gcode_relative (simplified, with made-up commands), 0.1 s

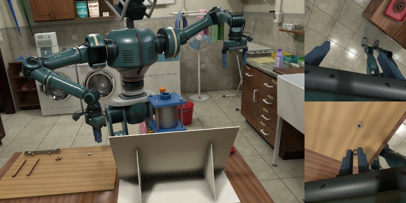R 319 -307 901, 1 1 -100, -95 -30 -1, 12. L 395 406 1168, 0 0 -100, 0 -100 0, 110. Base. Camera 1474 -508 1463, -87 37 -33, 41 91 -6

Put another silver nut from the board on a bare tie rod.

T1 G91 G1 X7.3 Y8.7 Z19.5 A0.1 B-0.1 C3.3 S0.0
